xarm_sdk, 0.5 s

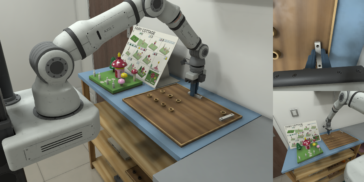R 727 -30 820, 1 0 -100, 99 11 1, 13. Base. Camera -125 -709 1342, 53 73 -44, 81 -58 1
arm.set_servo_cartesian([726.9, -30.0, 820.2, 179.6, 0.0, 96.5])
arm.set_gripper_position(98)
base.move(0.0, 0.0, 0.0)

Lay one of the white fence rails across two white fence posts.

arm.set_servo_cartesian([672.0, 27.8, 857.7, 179.8, -0.1, 95.7])
arm.set_gripper_position(3)
base.move(0.2, 0.0, 0.0)
